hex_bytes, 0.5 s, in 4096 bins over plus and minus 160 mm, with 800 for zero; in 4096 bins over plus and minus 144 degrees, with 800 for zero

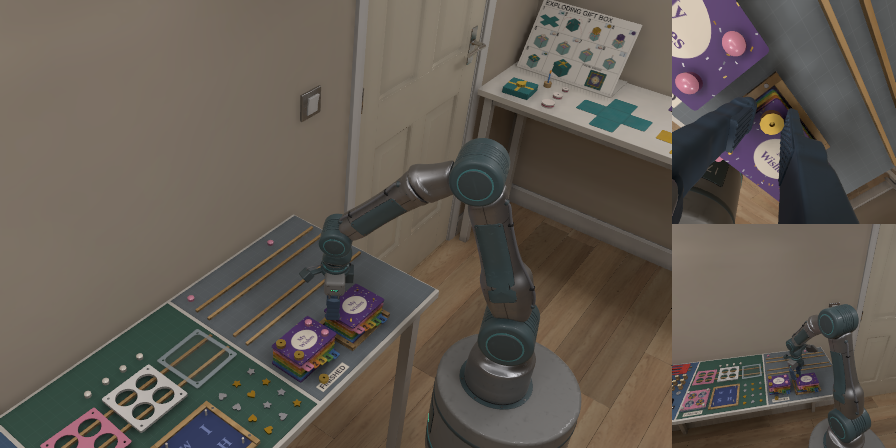R 42 1268 1324, -1 99 14, 1 -14 99, 30. Base. Camera 2148, 2 61 79, 100 -4 0

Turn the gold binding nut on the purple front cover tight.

87B7F27E78008525B6AAC800800800
